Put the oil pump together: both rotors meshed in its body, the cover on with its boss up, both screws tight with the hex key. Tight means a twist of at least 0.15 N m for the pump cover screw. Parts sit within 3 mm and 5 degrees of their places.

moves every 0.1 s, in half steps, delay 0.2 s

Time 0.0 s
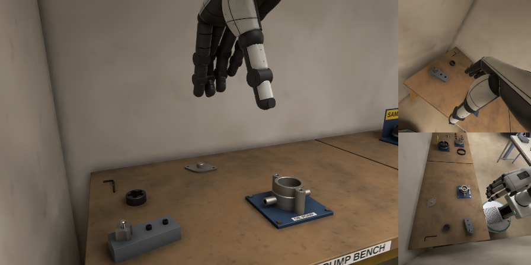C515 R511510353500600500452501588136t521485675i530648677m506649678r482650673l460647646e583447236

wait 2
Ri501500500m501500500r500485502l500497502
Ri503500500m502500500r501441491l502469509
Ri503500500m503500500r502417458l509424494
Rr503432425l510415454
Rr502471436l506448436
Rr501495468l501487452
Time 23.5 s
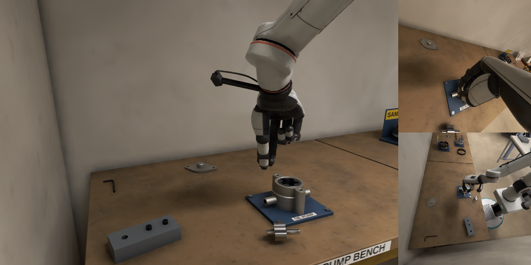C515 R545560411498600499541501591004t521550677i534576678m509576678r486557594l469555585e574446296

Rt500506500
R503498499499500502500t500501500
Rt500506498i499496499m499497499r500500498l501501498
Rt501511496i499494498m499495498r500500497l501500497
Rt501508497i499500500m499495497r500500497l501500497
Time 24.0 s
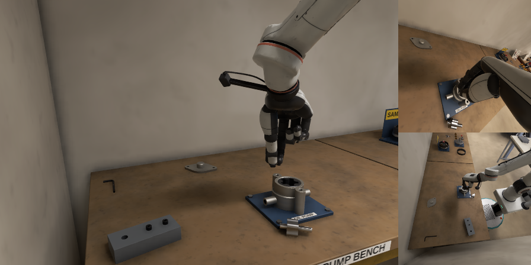C515 R547560411498600500542501591000t522557677i534573678m509573678r486557594l469555585e574446296

Rt500488503i501520505m499487485r500500498
Rt499460505i498546505m498481461r499500500
Rt496443502i494561500m498487443r500500502l500500501
Rt501452499i492545497m502501451r500500503l500500502
Rt502468496i493531494l500500502
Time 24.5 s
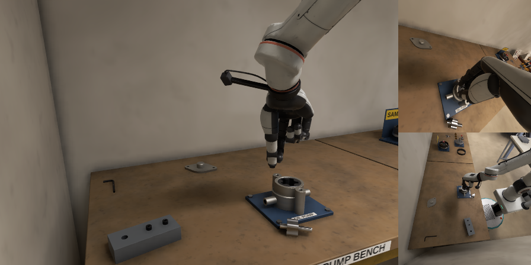C515 R547560411498600500542501591026t521532681i533606683m505554647r486557591l470555582e574446296

Rt501480495i493514495l500500502
Rm500503496r500500501
Rm500503496
Rt500498500
hold
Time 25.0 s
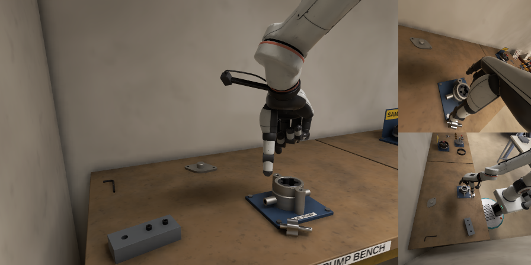C515 R547560411498600500542501591098t521485675i522648676m508561607r486557594l469555585e574446296

R499500497499500497500t500511502i500489502
R501502489497498492500t500516501i500483502
R501506480492498485500t500515501i500483502
R499512472490496477500t500511500i500486501
R497516467488494471500t500512500i500488500
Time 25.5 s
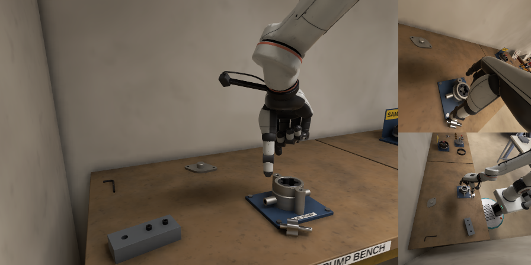C515 R547561410503600498541501591079t521498677i521634678m508562606r486557594l470555585e573446297

R499522463485494468500t500512500i500490500
R498526465484496465500t500511500i500490500
R498528465484494465500t500510500i500489500
R499528463484494465500t500510500i500489500
R499528463486496466500t500510500i500488500
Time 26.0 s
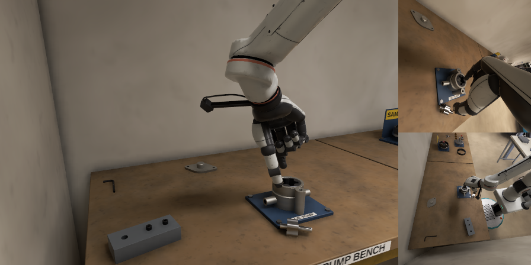C515 R548566400532594488537500593052t521515677i521616678m508562606r486557594l470555585e567448304

R499528463486494466500t500509500i500489500
R499524463487494468500t500510500i500494500
R501518467490496472500t500501499i500496499
R501512476490498479500t500499500
R502506483493498487500t500503500
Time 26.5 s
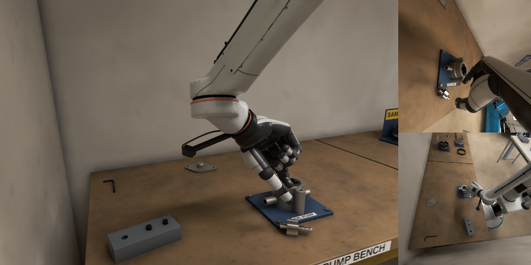C515 R549572390560578481531499595029t521530677i522601678m509562605r486557594l470555585e555452312

R503502490497500494500t500505500i500496500m500500499r500500499l501500499
R503502495t501510498i501491498m500500496r500500496l501500496
R501500498498500499500t500502500i499501500m500500501r500501500l501500500
Ri499504501m500500502r500500501l500500501
Rr500500502l500500502
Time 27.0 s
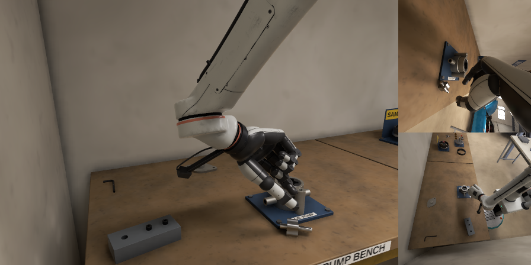C515 R550573387567571479531500595020t522536676i523594677m509562603r486557591l470555582e553453314

hold
hold
R502520501502498501500
R502540501503496499500
R503552499504494497500
R500552500
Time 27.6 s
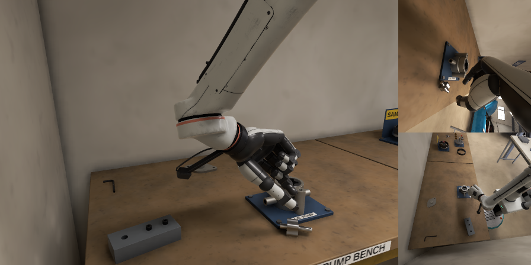C515 R550576387567571479530499595025t521534677i522600678m509562605r486557594l470555584e550454316

R501546498502496501500
R502538501
R503534499
R503530499502500501500
R503516499
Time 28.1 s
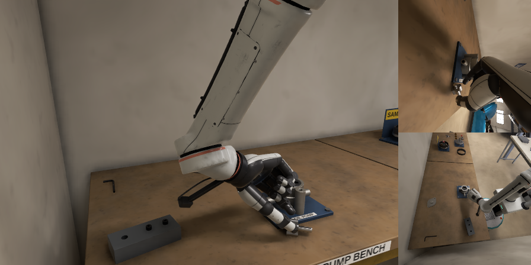C515 R550589387569570483526498596025t521534677i522600678m509562605r486557594l470555584e544459321

hold
Rt500506500i501494500
hold
Rt500505500
Rt500504500i501493500
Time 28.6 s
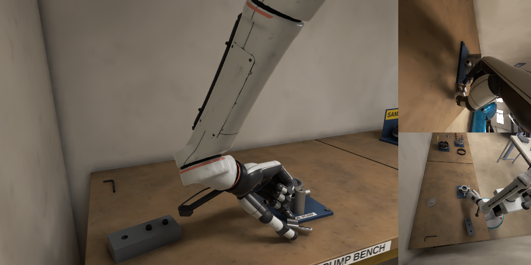C515 R550591387569570484526496596022t522537677i520599678m509562605r486557594l470555584e543460322

Rt500504500i501492500
Rt500499500i502491499
Ri502489499
Rm499500500
Ri503489499
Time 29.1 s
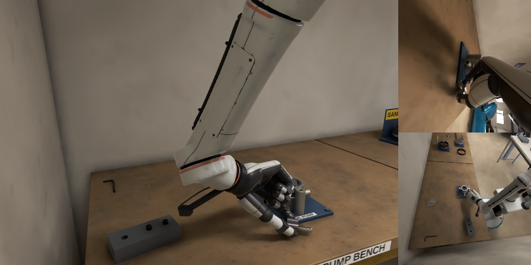C515 R550591388569570484526496596017t522541677i520597679m509561605r486557594l470555584e543460322

Ri503488499
Ri503488499
Ri503486498m499501500
Ri504485498
Ri504485498
Ri504485498
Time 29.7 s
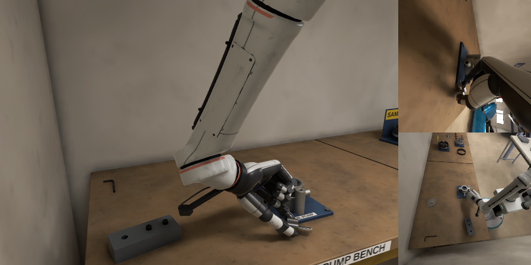C515 R550591388569570485526495596016t521539677i522591680m508562605r486557594l470555584e543460322

Ri503484498
Rt500504499i502485496
Rt500512497i503479493m501500497r500501497l500501498
Rt502519495i505473490m501500495r500500496l501500496
Rt502521495i503483494r500500496l501501496
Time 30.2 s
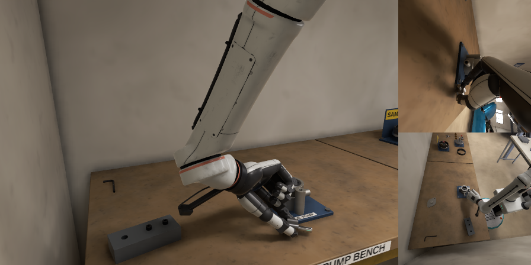C515 R550591388569570485526495596013t521539677i523584681m507562605r486557593l470555584e543460322

Rt502523494i502482493m500500496r500500496l501501496
Rt503523494m501500496r500500496l501501496
Rt503521494i501481493m501500496r500501496
Rm501500496r500501496l500501497
Rt504521494m500500496r499501496l500501497
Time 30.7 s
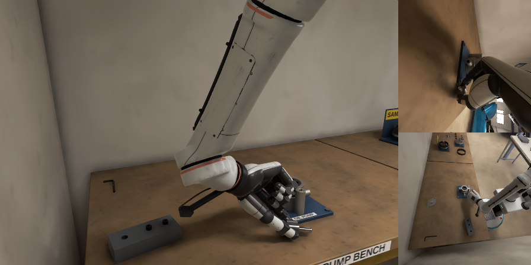C515 R550592387569570483526497596010t521539677i524580679m509562597r486557586l470557578e543460322

R501488498t503513497i501488496m500500496r499501496l500501497
R501470498t502510498i500491497m500500496r499501496l500501497
R503458499497498505500t501512498i500490497m500501496l500501498
R504458502495494513500t500511498i501490497r500502498
R505462503492492520500t501514497i502488497m500501498
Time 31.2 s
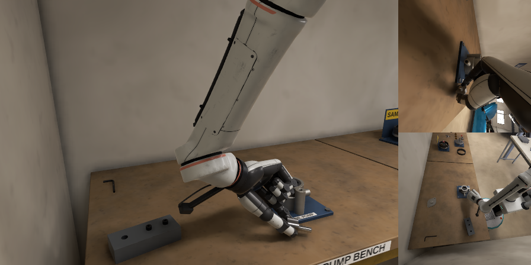C515 R550588387569571483526497597011t523539677i523581679m509563591r486559580l469559573e547457319

R507462504486490527500t501515496i503485495r500502499
R508462506485486528500t501517495i503483494
R510462507484486530500t501519495i503481493
R509462509484486530500t501521494i503480493
R510462512484486530500i503479492
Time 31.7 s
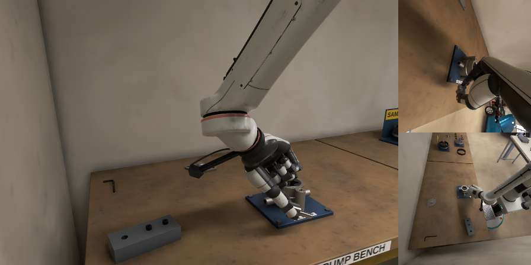C515 R550579388554582481515513598011t523540676i523581679m509564589r486561579l469559572e564449307

R509462514485486528500t501521494
R508462515483484527500
R509464518483484527500
R510464519485484528500
R511466522485484528500
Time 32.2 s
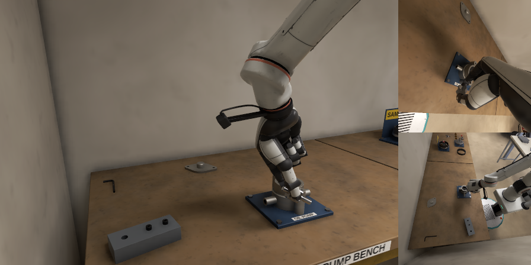C515 R551570391535590472495531595010t522541676i522581679m509564589r486561579l469559572e573446298

R511466522485482528500
R512468524487482529500
R512470524490482528500
R511474526490482528500
R512476529489482530500
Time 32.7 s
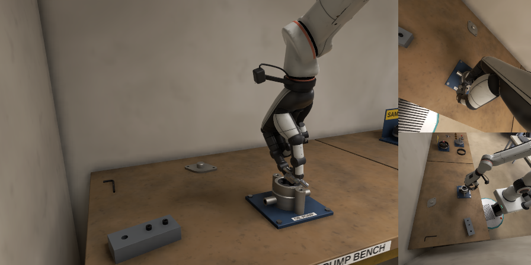C515 R553561397516592464469539587010t522541676i522581679m509564589r486561579l469559572e575447301

R514480530489482530500
R513484532492482529500
R513488532492484532500
R513494532492484532500
R513502532492484532500
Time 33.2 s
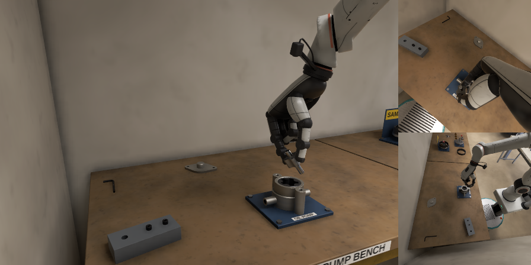C515 R554555406498591458444534575010t522541676i522581679m509564589r486561579l469559572e578450316

R511510531492486532500
R512516529492486532500
R512520524494486533500
R511526522492486532500
R509526518492488529500
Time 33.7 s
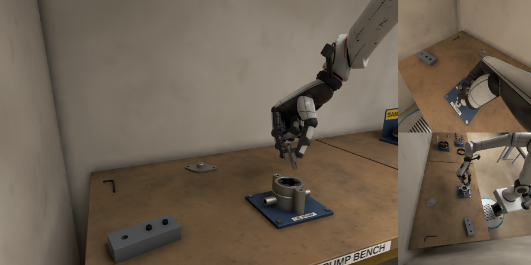C515 R557557414478584450425519563010t522541676i522581679m509564589r486561579l469559572e585460337

R505522512492490525500
R503516506493494517500
R502510501497496510500t501521494i503480493
R501502498497498505500
hold
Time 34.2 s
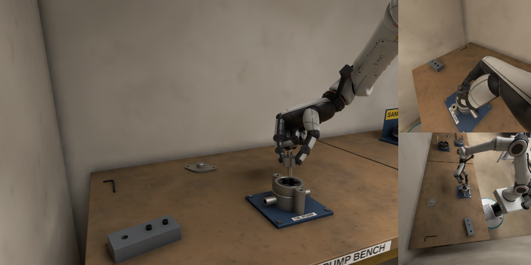C515 R558563418466574442417505555010t521541676i522581679m509564589r486561579l469559572e591472350

R498498499
hold
hold
hold
hold
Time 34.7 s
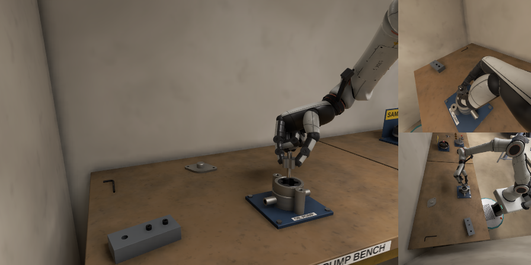C515 R557563418465573441416504554010t520541676i522582679m509564589r486561579l469559572e591473351

hold
R497496496
Rt503521494
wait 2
R498508495504496502500
R497518494508490502500
R497524494508488502500
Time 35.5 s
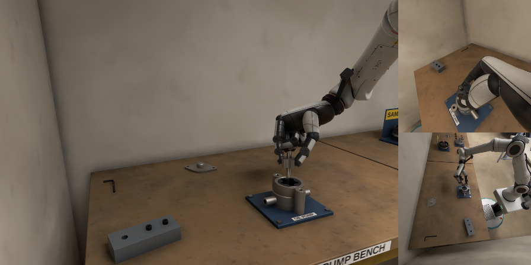C515 R557564418465573441416503553010t520541676i522582679m509564589r486561579l469559572e591473351

R498522495507490504500
R499522497
R499518497
R499514497
R499510497t504522494i503481494
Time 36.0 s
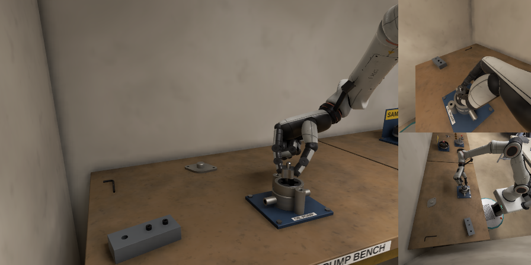C515 R557571417468575443412499548010t520541676i522582679m509564589r486561579l469559572e591476354

R501508498
R501508498
Ri504479493
hold
hold
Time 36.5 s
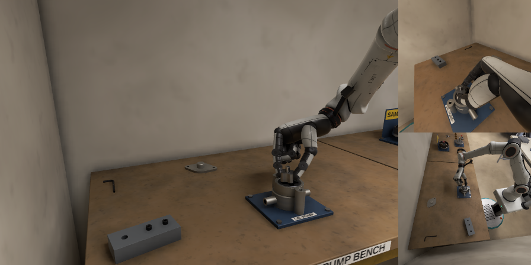C515 R557573418468575442412499548010t522542676i523582680m509564589r486561579l469559572e591477354

R500498496
R502492496
R504494497
R504498500
R503502499
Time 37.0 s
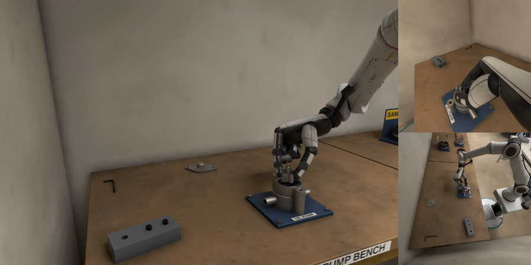C515 R557572417468575443412499548010t522542676i524582680m509564589r486561579l469559572e591476354

R501504498
R499502497
R499500497
hold
hold
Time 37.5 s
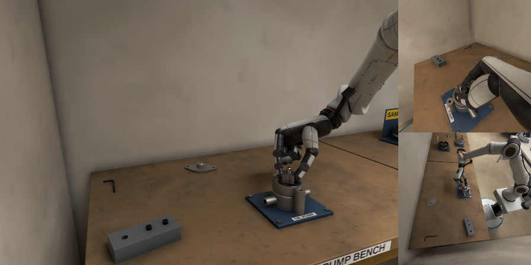C515 R557574418468575443412499548010t522542676i524582680m509564589r486561579l469559572e591477355

R501502498
R501506498
hold
hold
hold
Rt501511497i501489497
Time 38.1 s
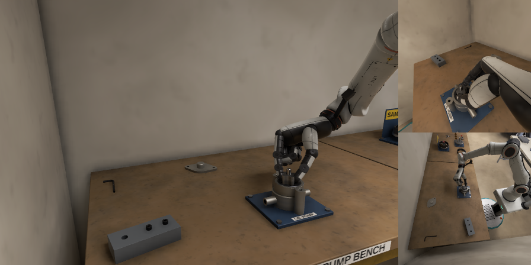C515 R558575418468575443412499548010t522542676i524582680m509564589r486561579l469559572e591478355

Rt500499500i500499500
Ri500501500
R500502496t500498500i500501499
Rt500498500i500502499
Rt500497500i500503500
R497500496t500490500i499511499m500498506r500500504l500498504
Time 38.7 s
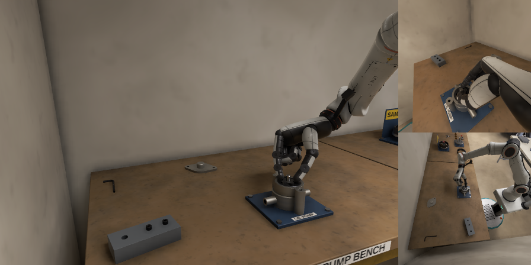C515 R558575418468575443412499548012t522541676i523584679m509564589r486561579l469559572e591478355

Rt499483501i498518499m500499506r500498505
Rt499482500i498515498m500499511r500497509l501497508
Rt498482501i498510499m500500507r500499506l501499505
Ri499500500m499500508r500500505l500500504
Ri500497500m499500505r500500503l500500502
